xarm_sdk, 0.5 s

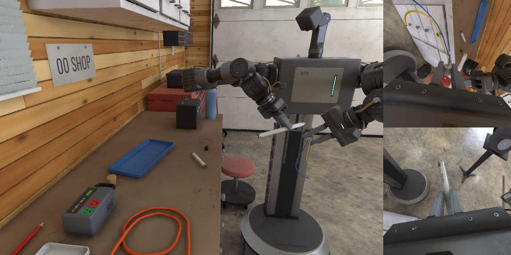R 421 -191 186, 0 67 -75, 85 39 35, 15. L 575 -157 197, -39 -66 -64, -33 -55 77, 18. Camera 1323 -444 492, -93 -12 -34, -13 99 0
right.set_servo_cartesian([421.2, -191.0, 185.8, 154.8, -34.4, 129.8])
right.set_gripper_position(116)
left.set_servo_cartesian([574.7, -156.8, 197.2, 130.0, 0.0, -30.8])
left.set_gripper_position(140)

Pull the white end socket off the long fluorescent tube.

right.set_servo_cartesian([432.8, -330.3, 163.5, 163.8, -38.0, 88.4])
right.set_gripper_position(71)
left.set_servo_cartesian([574.7, -155.3, 197.5, 130.0, 0.0, -30.8])
left.set_gripper_position(1)
